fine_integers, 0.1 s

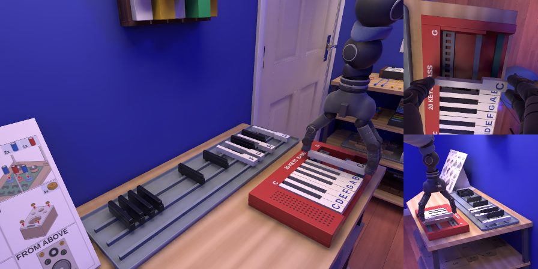R 638 -314 81, 1 0 -100, -100 -9 -1, 139, tips 0 -82 178, 15 80 179, -15 80 179. Base. Camera 442 356 438, 66 -61 -43, -69 -72 -3
63809,-31402,8054,-23130,21212,-89,13900,0,-8158,17759,1517,7987,17862,-1517,7996,17855,0,0,0

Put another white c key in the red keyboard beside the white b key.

63736,-31379,8047,-23143,21217,-21,12411,0,-7242,17956,1517,7324,18047,-1517,7348,18069,-2,0,4
